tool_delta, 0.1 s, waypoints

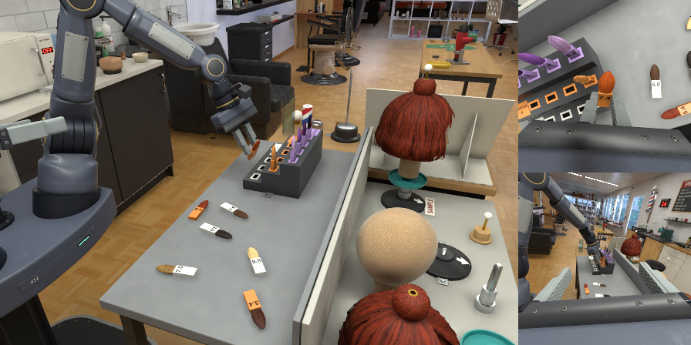R -327 201 524, 62 7 78, 77 -24 -59, 110. L -30 423 925, 42 90 -14, -71 24 -66, 21. Base. Camera 559, -1 48 88, 100 2 0

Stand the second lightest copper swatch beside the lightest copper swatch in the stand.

R500500500500500500500 L482478487503514488480 B500500500
